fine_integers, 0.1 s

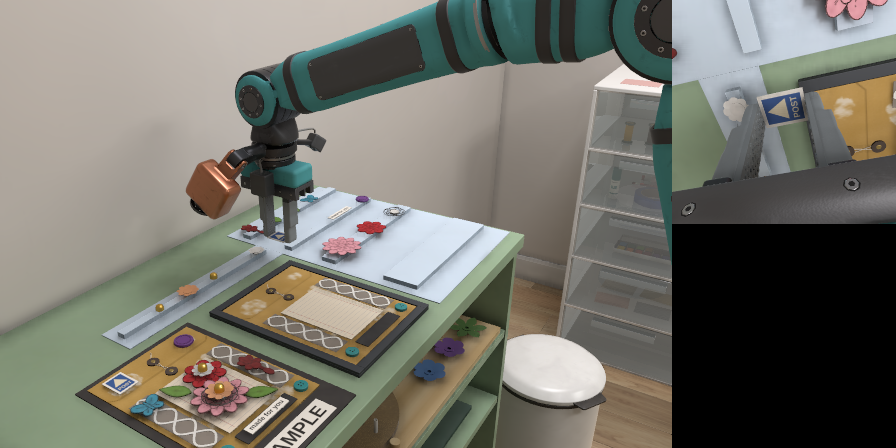R 750 -153 49, 0 0 -100, -98 19 0, 33. Camera 290 671 494, 36 -83 -42, -92 -39 -2
75043,-15264,4879,19941,-24234,43,3309

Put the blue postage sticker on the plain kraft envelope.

73698,-7743,4856,19974,-24255,-50,2717
